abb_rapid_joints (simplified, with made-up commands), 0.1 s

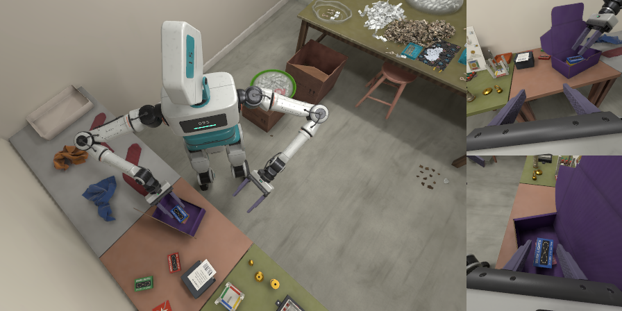R joints 68 83 -95 133 -130 38 31, 421 -240 99, 51 34 -79, 56 -83 0, 66. L joints 63 69 -95 120 -94 9 -22, 451 103 129, 44 -76 -47, -86 -50 0, 99. Torso joints 377. Base. Camera 739 90 1280, -43 1 -90, 17 98 -7
T_ROB_R: MoveAbsJ [68.0,82.6,-94.5,132.9,-130.1,38.3,31.0], v10, fine, tool0;
T_ROB_R: g_MoveTo 66.1;
T_ROB_L: MoveAbsJ [63.3,68.7,-94.8,120.3,-94.3,8.6,-21.6], v10, fine, tool0;
T_ROB_L: g_MoveTo 99.0;
Set_torso [376.8];
Set_base [0.0,0.0,0.0];

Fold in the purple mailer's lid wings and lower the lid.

T_ROB_R: MoveAbsJ [70.7,84.6,-91.8,136.5,-124.9,42.3,29.4], v300, fine, tool0;
T_ROB_L: MoveAbsJ [63.3,68.6,-94.7,120.3,-94.4,8.7,-21.5], v10, fine, tool0;
